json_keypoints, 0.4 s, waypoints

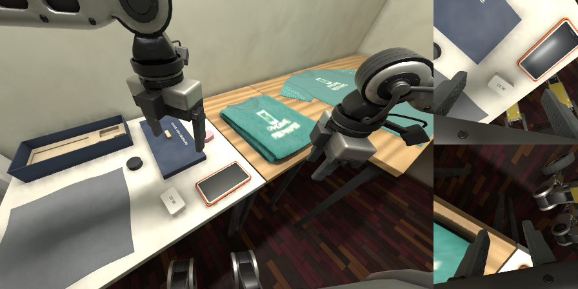R 299 -268 95, 0 0 -100, -95 31 0, 45. L 353 51 171, 0 1 -100, -52 -86 -1, 99. Base. Head -6 46. Camera 120 -9 382, 69 -7 -72, -11 -99 0
{"right": {"points": [299.6, -267.4, 214.6, 330.1, -277.7, 94.6, 268.7, -258.0, 94.6]}, "left": {"points": [352.6, 49.7, 291.5, 322.0, -0.4, 171.1, 383.3, 101.6, 171.9]}, "base": [0.0, 0.0, 0.000], "head": [-0.106, 0.802]}

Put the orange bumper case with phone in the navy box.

{"right": {"points": [299.7, -267.4, 214.4, 330.1, -277.8, 94.3, 268.7, -258.0, 94.4]}, "left": {"points": [332.1, -10.3, 231.8, 285.3, -44.3, 111.8, 378.8, 24.4, 111.9]}}
